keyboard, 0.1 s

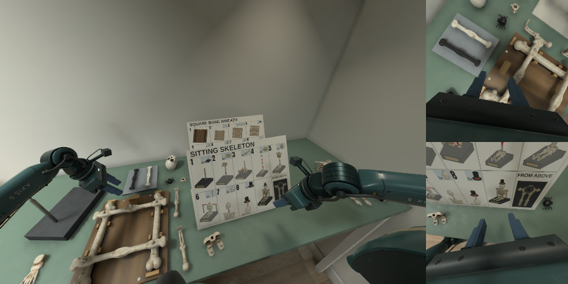R 240 433 299, -21 90 37, 85 -2 52, 48. L -378 459 373, 36 90 24, 57 -1 -82, 48. Base. Camera 570, 0 55 84, 100 0 0

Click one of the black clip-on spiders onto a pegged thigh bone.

B 2 -4 0.0
